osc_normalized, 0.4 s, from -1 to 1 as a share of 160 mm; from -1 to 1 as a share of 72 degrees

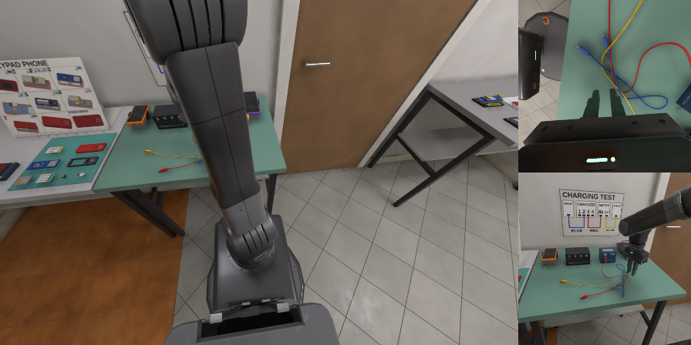R 428 88 917, 0 -1 -100, 91 41 0, 19. Base. Camera -96 -9 1395, 59 -7 -80, -12 -99 0

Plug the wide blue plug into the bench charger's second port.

[-0.308, 0.245, -0.016, 0.002, -0.003, 0.470, 0.66, 0.000, 0.000, 0.000]
